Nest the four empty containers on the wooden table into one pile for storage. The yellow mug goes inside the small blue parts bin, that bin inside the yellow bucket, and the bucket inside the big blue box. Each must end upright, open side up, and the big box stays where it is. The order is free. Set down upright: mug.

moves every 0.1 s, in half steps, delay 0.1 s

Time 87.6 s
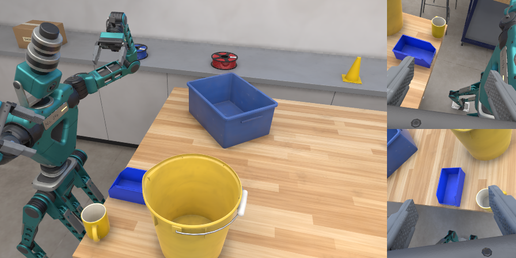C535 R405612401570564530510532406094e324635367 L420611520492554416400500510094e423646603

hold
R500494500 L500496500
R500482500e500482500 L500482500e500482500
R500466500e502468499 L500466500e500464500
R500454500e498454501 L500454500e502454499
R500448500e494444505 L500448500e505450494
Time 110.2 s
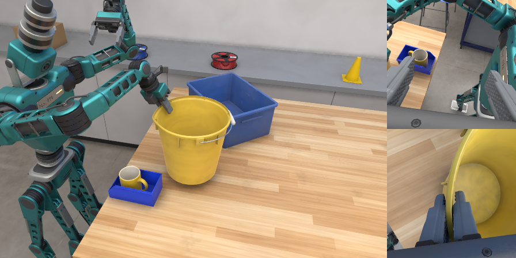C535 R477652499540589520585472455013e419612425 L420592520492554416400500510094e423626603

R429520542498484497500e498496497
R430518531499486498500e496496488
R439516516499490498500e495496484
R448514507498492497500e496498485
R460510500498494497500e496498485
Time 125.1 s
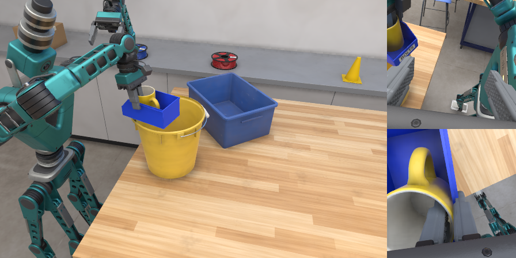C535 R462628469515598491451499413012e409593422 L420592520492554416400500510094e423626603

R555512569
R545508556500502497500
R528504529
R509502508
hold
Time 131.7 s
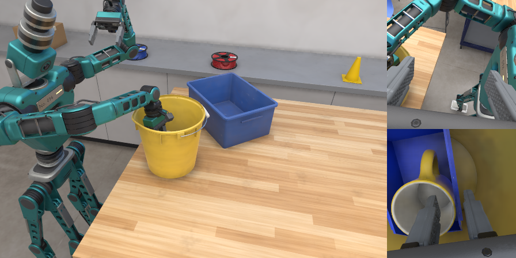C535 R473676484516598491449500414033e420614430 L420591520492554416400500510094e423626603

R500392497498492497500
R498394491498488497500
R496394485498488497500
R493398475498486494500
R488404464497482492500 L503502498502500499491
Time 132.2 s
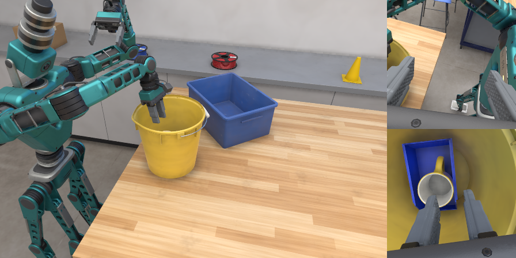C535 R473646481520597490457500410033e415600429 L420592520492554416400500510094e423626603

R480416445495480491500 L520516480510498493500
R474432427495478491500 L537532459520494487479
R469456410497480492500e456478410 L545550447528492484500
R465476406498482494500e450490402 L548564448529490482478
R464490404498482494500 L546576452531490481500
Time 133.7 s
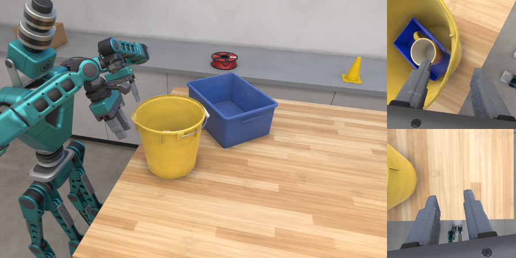C535 R454629428538593497492500400033e385602380 L445641492533589470406534496054e441622575

hold
L509522495
L518544491
L522552486
L521550484500502500500
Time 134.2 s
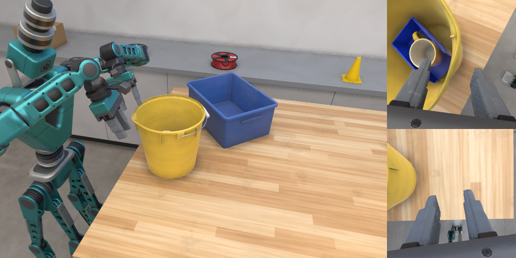C535 R454629428538593496492499400033e385602380 L448647491533589469406534495054e441627575

L516544485
L513538487
L510530490
L507522492
L505512496
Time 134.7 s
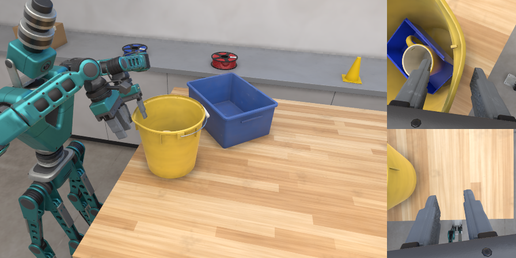C535 R454629428538593496492499400033e385602380 L452658488533589469406534496054e442632574

hold
hold
hold
L500498500500502500460
L500500500500502500460
L500500500500500500460
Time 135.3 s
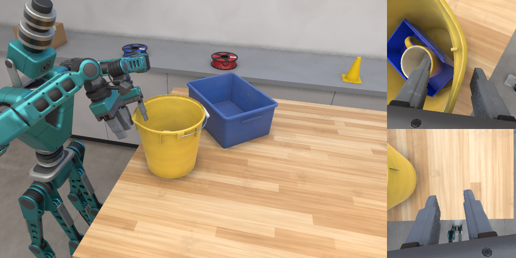C535 R454629428538593496492499400033e385602380 L452658487533589469406534497054e442633574

L500500500500498500460
L500500500500500500460
L500500500500500500466
hold
hold
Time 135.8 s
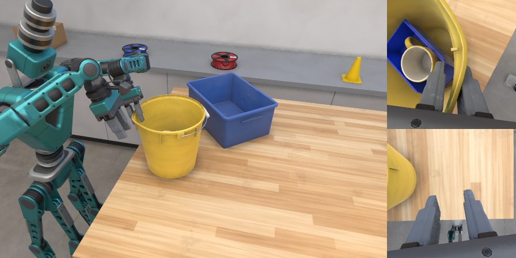C535 R454629428538593496492499400033e385602380 L452659487533589469406533496015e442633574

hold
hold
hold
hold
L504476499
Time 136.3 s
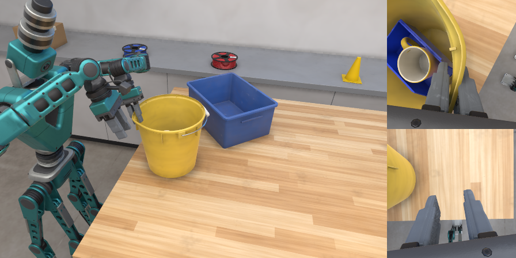C535 R454629428538593496492499400033e385602380 L452659487530590469405531496013e442633574

L509452498500496493500
L514424499498494491500
L515406503500494490500
L523398507500492490500
L531398511500490490500e492438493
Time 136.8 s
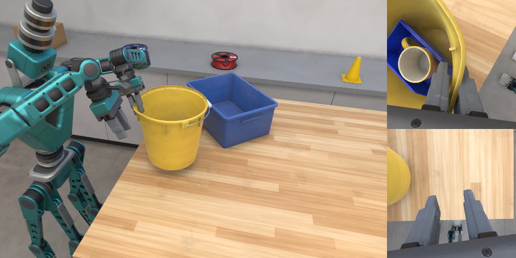C535 R454629428538593496492499400033e385602380 L454645488530590470405530493013e443626571

L536402518500490490500e484428505
L544406524501490492500e482438509
L550412532501490492500e479442509
L556420537501488492500e475446514
L563426545500488490500e478456514
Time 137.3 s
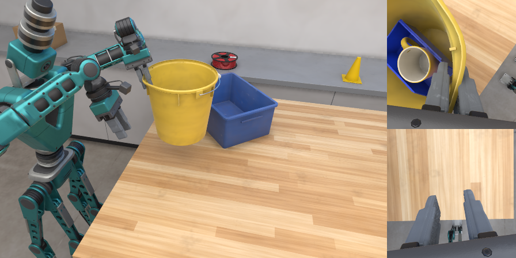C535 R454629428538593496492499400033e385602380 L466618494533590474406530483013e438606571

L565434551501488492500e477460513
L568446559501488492500e480468513
L569454563501488492500e486482511
L570464568501488492500e492490509
L569470570502488493500e492492506
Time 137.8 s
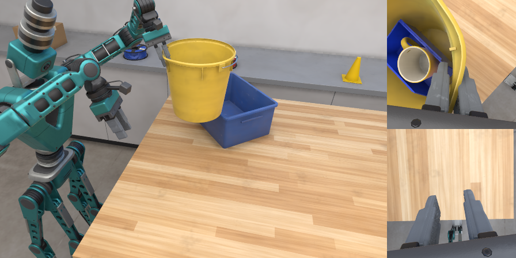C535 R454629428538593496492499400033e385602380 L485604510537590477409530473013e434600572

L568480576504488492500e495496506
L565486578504488492500e495498509
L562492581502488493500e493498510
L559498581502488493500
L556504583504488492500
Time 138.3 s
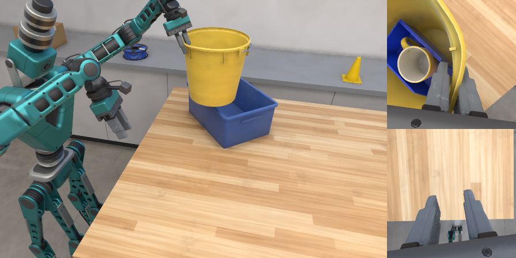C535 R454629428538593496492499400033e385602380 L503602532539590481412530463013e433599573

L551508587504488492500
L547512590504488492500
L543516588504488495500
L534516577504490495500
L525512562504494492500
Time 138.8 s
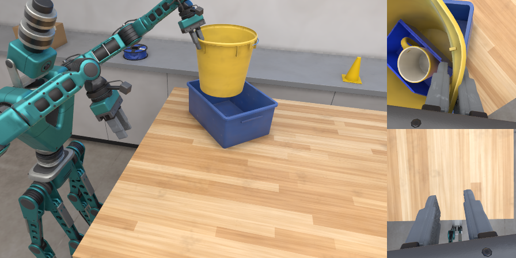C535 R454629428538593496492499400033e385602380 L515607556540590485416530454013e434600574

L512502536504496492500
hold
L500492497505500494500
hold
L503492500505500491500
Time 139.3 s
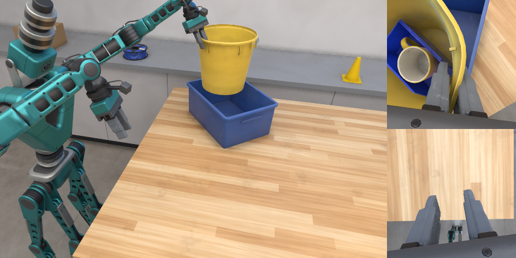C535 R454629428538593496492499400033e385602380 L517609563541590486418530452013e434601575

L501492502505500491500
L500492500505500491500
hold
hold
L501492502505500494500
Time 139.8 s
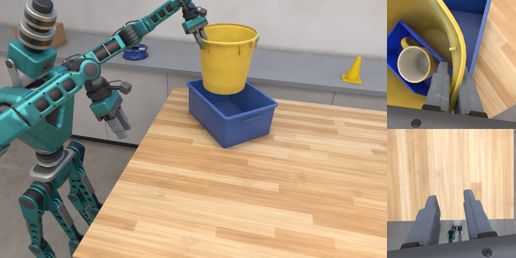C535 R454629428538593496492499400033e385602380 L517609563543589487418533452013e433602577

hold
L504502502505500491500
L508520501
L512542503
L514558502
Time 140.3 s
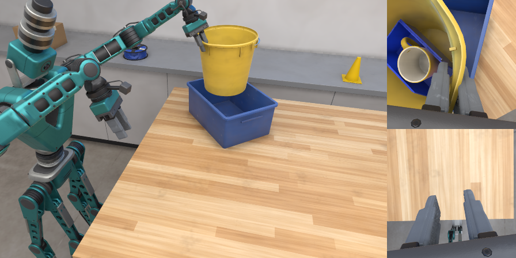C535 R454629428538593496492499400033e385602380 L519615563544589488419534452013e433606580

L511572501504500492500
L508580501
L504582502
L501580502
L500572500505500494500
